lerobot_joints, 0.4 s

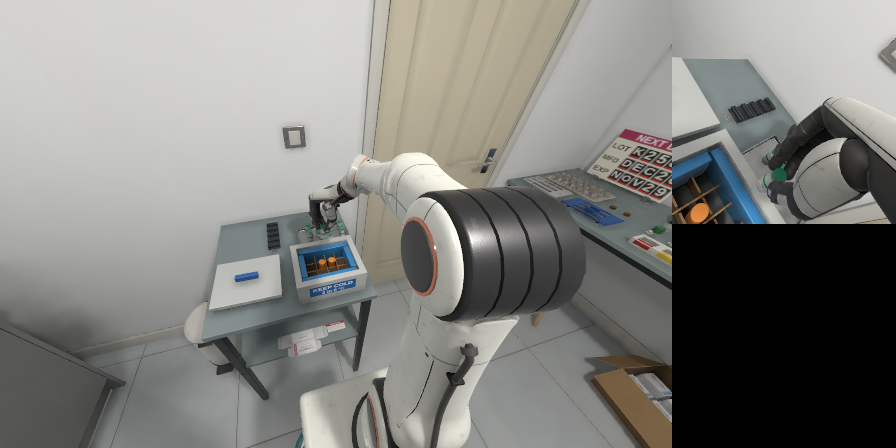R joints 9 3 113 27 44 -74, 616 22 183, 4 3 -100, 88 47 5, 11, tips 21 49 177, 34 81 178, 9 81 178, -14 59 80, -31 60 72. Torso joints 494. Base. Camera 23 134 710, 73 -20 -65, -26 -97 0
{"j1.pos": 8.8, "j2.pos": 2.6, "j3.pos": 112.6, "j4.pos": 27.5, "j5.pos": 44.4, "j6.pos": -73.7, "grip.pos": 8, "thumb_x.pos": 20.7, "thumb_y.pos": 48.9, "thumb_z.pos": 176.6, "index_x.pos": 34.0, "index_y.pos": 81.4, "index_z.pos": 178.5, "middle_x.pos": 8.8, "middle_y.pos": 80.5, "middle_z.pos": 177.8, "ring_x.pos": -14.2, "ring_y.pos": 59.5, "ring_z.pos": 80.1, "little_x.pos": -31.0, "little_y.pos": 59.8, "little_z.pos": 72.5, "t1.pos": 494.3, "forward.pos": 0.0, "left.pos": 0.0, "turn_left.pos": 0.0}

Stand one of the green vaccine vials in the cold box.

{"j1.pos": 13.6, "j2.pos": -9.6, "j3.pos": 124.4, "j4.pos": 24.5, "j5.pos": 42.0, "j6.pos": -66.6, "grip.pos": 0, "thumb_x.pos": 22.0, "thumb_y.pos": 60.0, "thumb_z.pos": 173.6, "index_x.pos": 32.6, "index_y.pos": 74.8, "index_z.pos": 176.3, "middle_x.pos": 8.6, "middle_y.pos": 77.8, "middle_z.pos": 177.0, "ring_x.pos": -14.4, "ring_y.pos": 59.7, "ring_z.pos": 80.0, "little_x.pos": -30.4, "little_y.pos": 59.6, "little_z.pos": 72.7, "t1.pos": 494.2, "forward.pos": 0.0, "left.pos": 0.1, "turn_left.pos": 0.0}
